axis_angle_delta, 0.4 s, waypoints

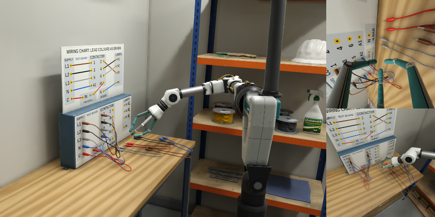R 593 -402 969, 68 23 -69, -68 55 -49, 27, tips 0 -20 199, 18 10 200, -17 10 199. Base. Camera 269 1229 1525, 10 -97 -24, -99 -11 5

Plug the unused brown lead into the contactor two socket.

position: -9.7 -4.0 -5.9; rotation: -0.93 0.35 -0.12 31.9; gripper: 2.7; thumb: 0.0 0.0 0.0; index: 0.1 0.1 0.0; middle: -0.1 0.0 0.0
base: 0.0 0.0 0.0
